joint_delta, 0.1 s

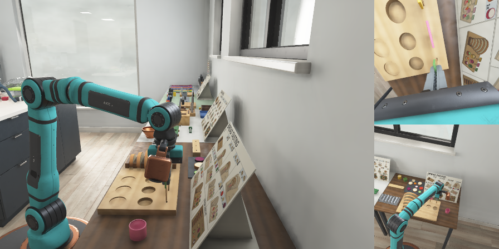R joints 45 5 93 0 81 67, 524 -457 104, 0 0 -100, 93 -36 0, 3. Base. Camera 318 -1196 520, 34 90 -27, 94 -35 1

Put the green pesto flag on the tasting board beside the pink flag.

R500502512500486500497 B500500500
